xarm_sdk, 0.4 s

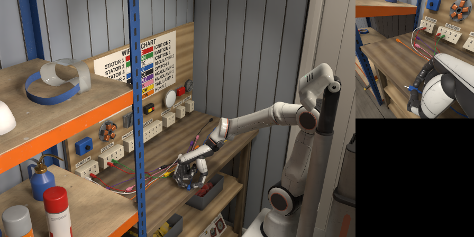R 434 107 0, -18 38 -91, 91 41 0, 0, tips 24 52 154, 26 80 156, 9 61 96, -14 57 86, -30 57 77. Base. Camera -291 1284 1011, 50 -74 -45, -83 -56 1
arm.set_servo_cartesian([433.9, 106.9, -0.4, -179.8, -25.0, 114.3])
arm.set_gripper_position(0)
arm.move_thumb(24.2, 52.2, 153.7)
arm.move_index(25.9, 80.3, 156.0)
arm.move_middle(9.3, 61.4, 96.3)
arm.move_ring(-13.7, 57.2, 86.0)
arm.move_little(-29.6, 56.7, 77.3)
base.move(0.0, 0.0, 0.0)

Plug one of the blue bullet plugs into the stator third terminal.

arm.set_servo_cartesian([426.6, 120.5, 10.0, -179.8, -25.0, 114.3])
arm.move_thumb(27.0, 71.2, 144.7)
arm.move_index(29.8, 62.2, 146.2)
arm.move_middle(9.3, 62.5, 90.6)
arm.move_ring(-14.6, 59.2, 81.1)
arm.move_little(-29.6, 57.8, 74.3)
base.move(0.2, 0.0, 0.0)
